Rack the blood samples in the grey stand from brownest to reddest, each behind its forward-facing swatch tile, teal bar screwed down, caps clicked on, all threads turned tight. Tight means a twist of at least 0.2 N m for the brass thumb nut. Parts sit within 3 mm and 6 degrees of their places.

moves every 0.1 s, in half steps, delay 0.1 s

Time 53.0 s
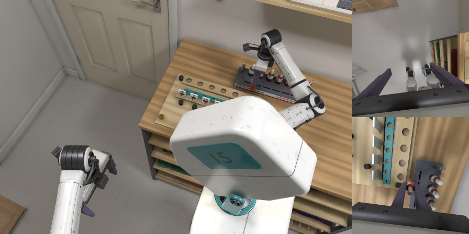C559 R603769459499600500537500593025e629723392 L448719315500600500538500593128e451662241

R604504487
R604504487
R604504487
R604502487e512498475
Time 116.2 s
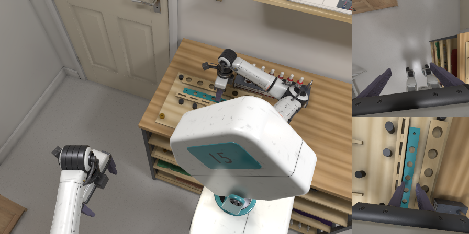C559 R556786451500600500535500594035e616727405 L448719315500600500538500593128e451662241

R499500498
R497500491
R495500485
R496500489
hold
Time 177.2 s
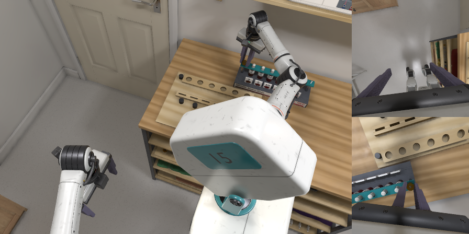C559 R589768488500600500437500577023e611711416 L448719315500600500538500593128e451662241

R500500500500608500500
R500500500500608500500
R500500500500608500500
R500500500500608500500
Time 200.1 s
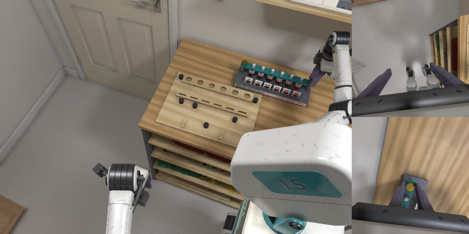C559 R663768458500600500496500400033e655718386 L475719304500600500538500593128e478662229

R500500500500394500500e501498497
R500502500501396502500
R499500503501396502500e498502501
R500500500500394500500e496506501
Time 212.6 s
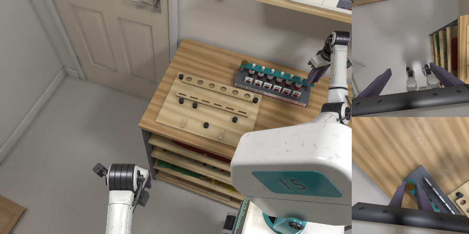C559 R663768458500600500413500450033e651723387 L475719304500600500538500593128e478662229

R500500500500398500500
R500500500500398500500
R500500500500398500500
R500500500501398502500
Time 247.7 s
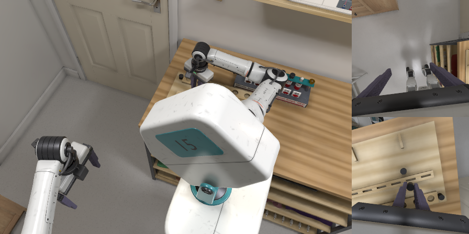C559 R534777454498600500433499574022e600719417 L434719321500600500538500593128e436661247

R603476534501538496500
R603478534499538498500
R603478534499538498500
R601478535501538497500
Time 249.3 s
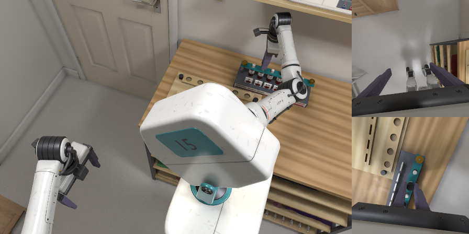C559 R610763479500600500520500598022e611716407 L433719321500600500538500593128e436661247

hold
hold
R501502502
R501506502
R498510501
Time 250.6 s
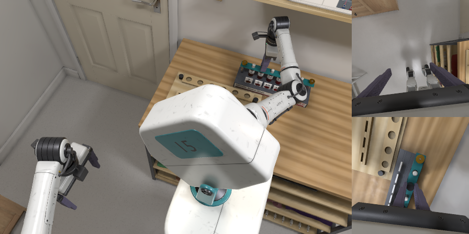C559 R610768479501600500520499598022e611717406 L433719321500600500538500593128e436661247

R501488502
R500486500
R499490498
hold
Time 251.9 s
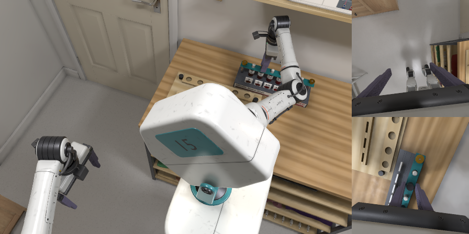C559 R609767479500600500520500598032e611717407 L434719321500600500538500593128e436661247

R431478503500504500500
R408492503500504500503
R398500504500504500500
R396500505500506500500
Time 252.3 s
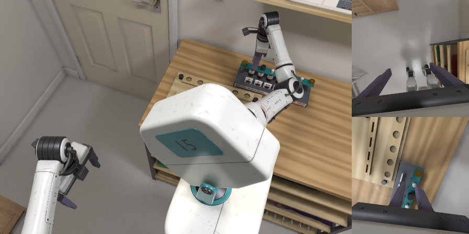C559 R592763480500600500523500597032e607718411 L433719321500600500538500593128e437661247

R396500505498506501500
R396500505499506503500
R398504504501506502500
R398510504501504502500
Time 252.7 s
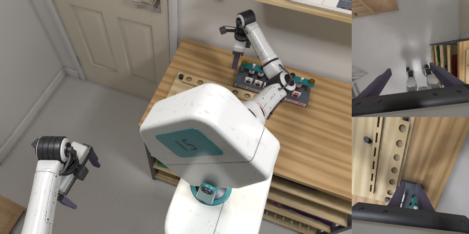C559 R569763481501600500527500596035e600716418 L433719321500600500538500593128e437661247

R400518505501504502500
R402526505501506502500
R402534505
R402536505499504503500
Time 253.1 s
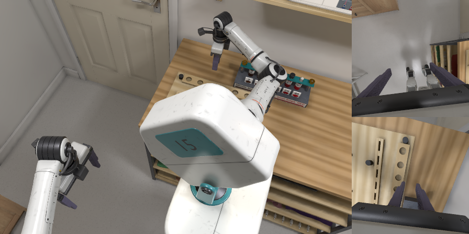C559 R547768482501600500531500595035e592710425 L434719321500600500538500593128e437661247

R402536505499506503500
R402536505
R405536506501504504500
R409536506503506503500
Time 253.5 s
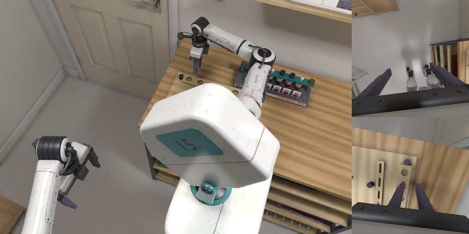C559 R526776483501600499534501594035e576693434 L434719321500600500538500593128e437661247

R424534505
R443532505501502502500
R468520505
R488506502
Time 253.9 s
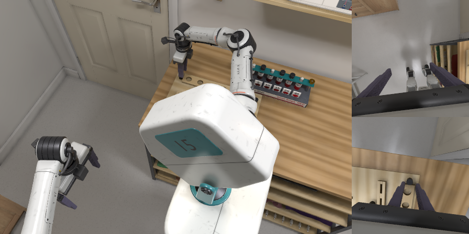C559 R512782484501600500537500593035e561684437 L433719321500600500538500593128e437661247

R498500501
R500500500501500502500
R500504500
R500516500e485494501
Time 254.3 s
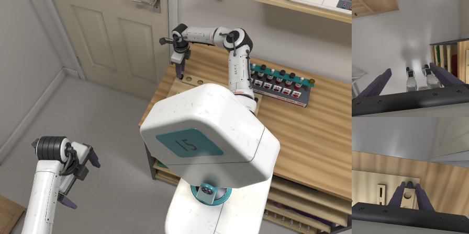C559 R510783484500600500537500593035e559684437 L434719321500600500538500593128e437661247

R500528500e477492500
R500528500e479498501
R500524500e485504501
R502514499e492502501
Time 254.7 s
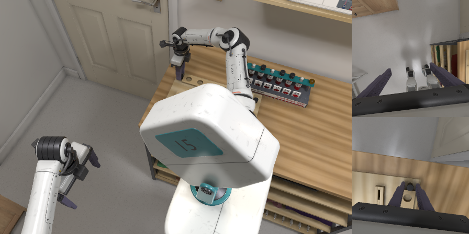C559 R510789484500600500537500593035e555684437 L433719321500600500538500593128e437661247

R500504500
hold
R500500500500500500464
hold
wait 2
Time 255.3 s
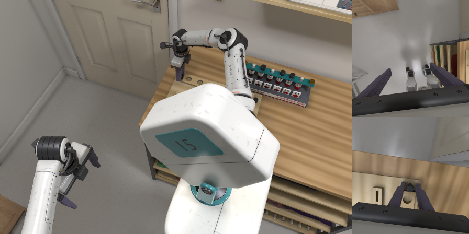C559 R510790484500600500537500593035e555684437 L433719321500600500538500593128e437661247

hold
hold
R500496500
R502468499
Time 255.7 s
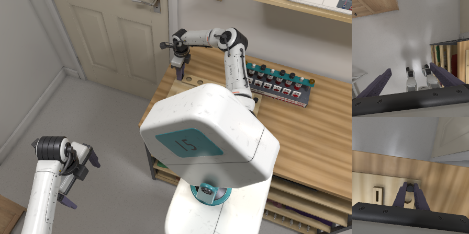C559 R510790484500600500537500593022e555684437 L433719321500600500538500593128e437661247

R510440499
R540438501e574502493
R574456500e611552489
R584472498497500499500e615608479
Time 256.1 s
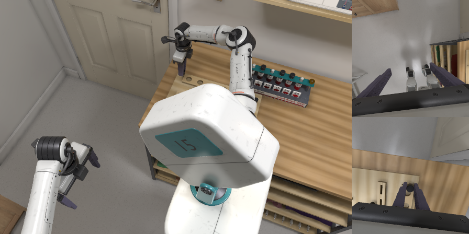C559 R516778484500600501537500593022e572687435 L433719321500600500538500593128e437662247

R582480499e589632469
R589480499e560608466
R603476498e553574463
R608474500e548552462
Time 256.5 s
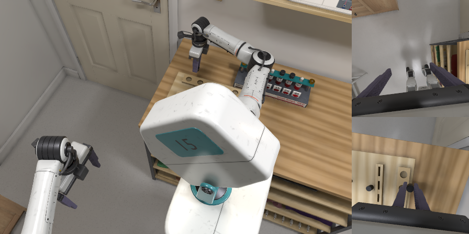C559 R535773484499600500537501593022e588711427 L433719321500600500538500593128e436661247

R611474502
R610474500
R608472500
R608474500
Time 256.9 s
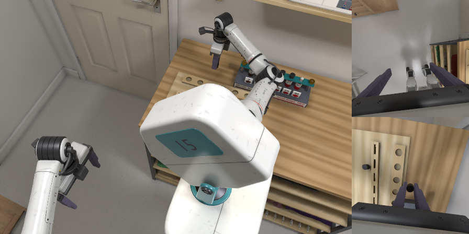C559 R558767484499600500537500593022e596719420 L433719321500600500538500593128e437662247

R608478500
R610482500
R611488502
R604496502
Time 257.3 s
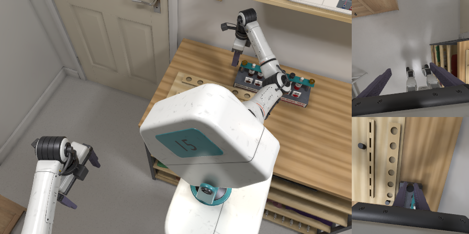C559 R582762484499600500537501593022e602719415 L433719321500600500538500593128e437662247

R587502501
R561506500
R530504500
hold
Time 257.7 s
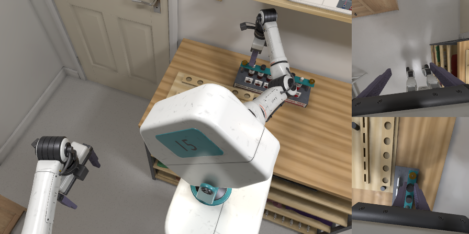C559 R598763484500600500537501593022e605718413 L434719321500600500538500593128e437662247

hold
R500502500
R500506500
R500510500
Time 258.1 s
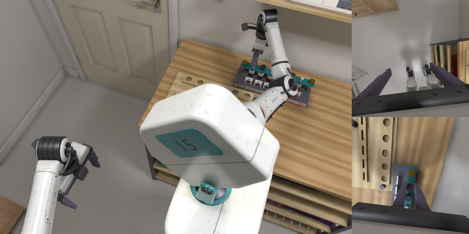C559 R598763484500600500537500593022e605718413 L433719321500600500538500593128e437661247

R500514500
R500514500
R500514500
R500518500
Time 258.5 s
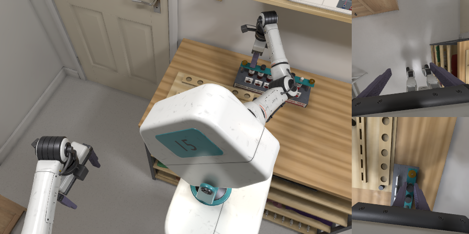C559 R598766484500600500537500593022e605719412 L433719321500600500538500593128e437661247

R500520500
R500516500
R500514500
R501500502
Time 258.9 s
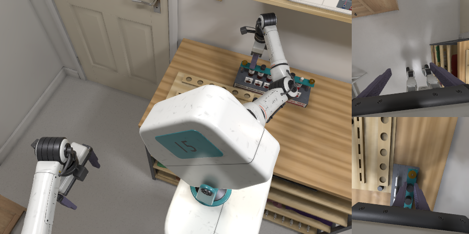C559 R598768484501600500537499593022e605720412 L433719321500600500538500592128e437661247

R501488502
R500486500501500502500
R499490498
hold
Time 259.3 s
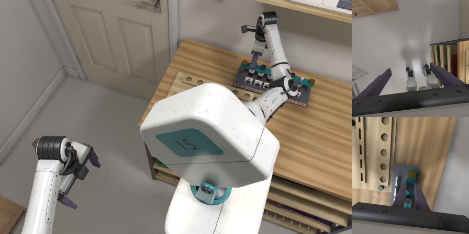C559 R598767484500600500537500593022e605720412 L434719321500600500538500593128e437662247

hold
R500500500
R500504500500500500510
R500506500
hold
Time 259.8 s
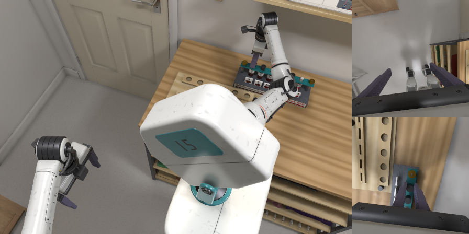C559 R598767484500600500537500593022e605719412 L433719321500600500538500593128e437661247

hold
hold
hold
R500496500
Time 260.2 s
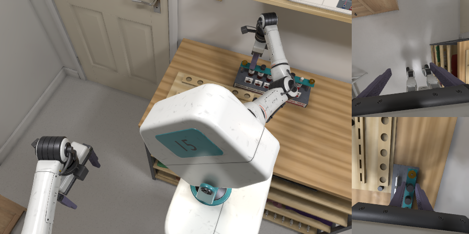C559 R598767484500600500537500593032e605720412 L433719321500600500538500593128e437661247

R499470498
R492448496500502500500
R470462481500512500500
R448492465499522498500
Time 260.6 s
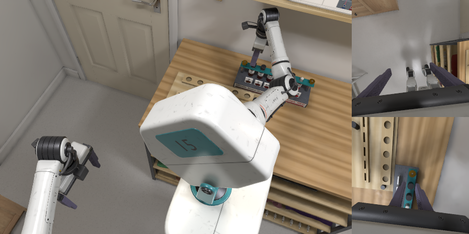C559 R595760482500600500541500591032e605718412 L433719321500600500538500593128e437661247

R437512460499530498500e504526482
R432520458500534500500e508520480
R432524458499534503500e510512482
R434526457499536503500e507512485
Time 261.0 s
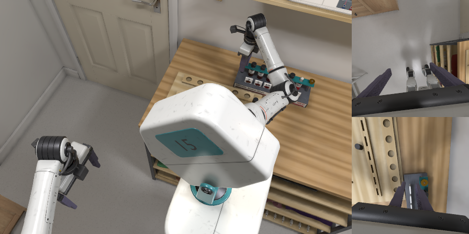C559 R582763474501600501559499581032e606722409 L433719321500600500538500593128e437661247

R434524457499536503500e502514489
R432524458499534503500e504504492
R432524458498534501500e502504495
R434524457498534501500
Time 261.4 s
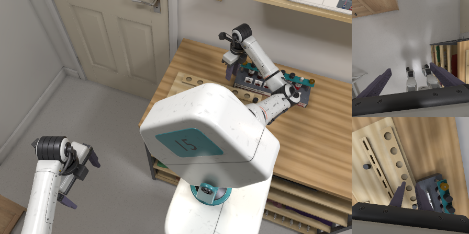C559 R568768465501600500578499562032e608724406 L434719321500600500538500593128e437661247

R432524458499536503500e492512501
R434524457499536503500e498496505
R434522457501534502500e494496508
R434522457501534502500e487506511
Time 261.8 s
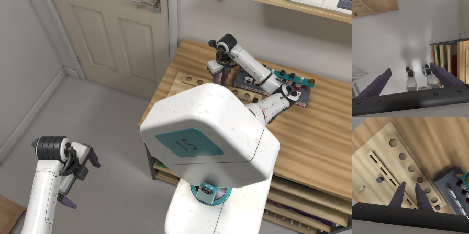C559 R551774455501600500593499536032e606725407 L434719321500600500538500593128e437661247

R435522459499534503500
R435524459498534501500
R433522460500536500500
R437522460501534502500
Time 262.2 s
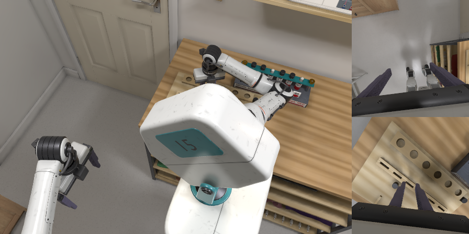C559 R537779446501600500599499510032e601726412 L434719321500600500538500593128e437661247

R445524464499524503500
R457524473499516503500
R476514485
hold
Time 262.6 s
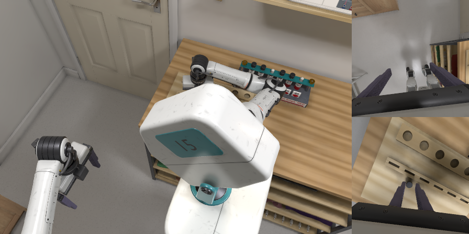C559 R527783440500600500600500497032e598727415 L433719321500600500538500593128e437661247

hold
R500500500
R500504500
R500516500
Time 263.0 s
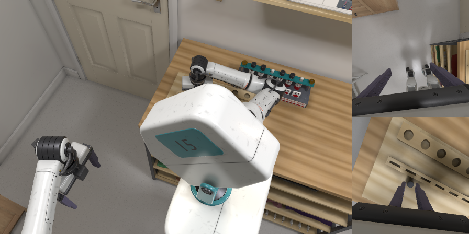C559 R527784440500600500600500497032e597727415 L433719321500600500538500593128e437661247

R500528500
R500530500
R500524500
R500512500
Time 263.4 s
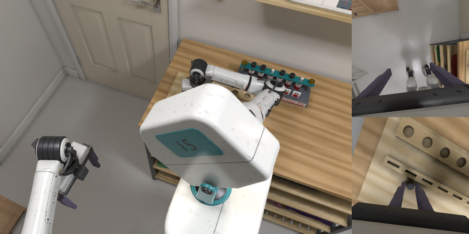C559 R527789440500600500600500497032e598728414 L433719321500600500538500593128e437661247

R500504500
hold
R502500499500500500467
hold
R500500500
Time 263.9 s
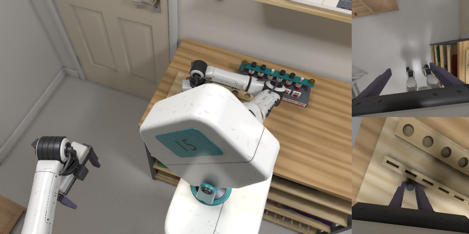C559 R527790440500600500600500497032e598728414 L433719321500600500538500593128e437661247

hold
hold
hold
R500494500
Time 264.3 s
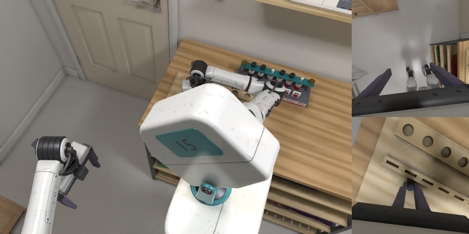C559 R527790440500600500600500497022e598728414 L433719321500600500538500593128e437661247

R510472505500498500500
R527448510500494500500
R555450519499484498500
R581464531499474498500
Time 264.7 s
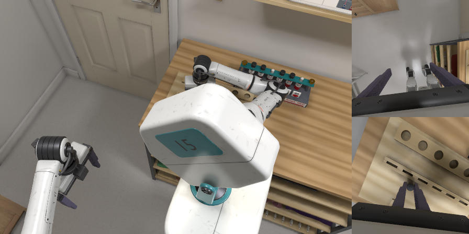C559 R534781442500600500600500503022e601728411 L433719321500600500538500593128e437661247

R593472537499468498500
R598474538499468498500
R598474538499468498500
R598476538501466497500
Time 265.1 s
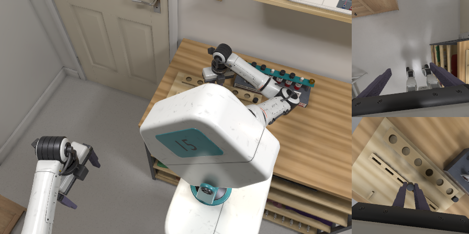C559 R552776449499600500597501524022e608727404 L434719321500600500538500593128e437662247

R598476538501466497500
R596474539501468497500
R595474537500468500500
R595474537500466500500
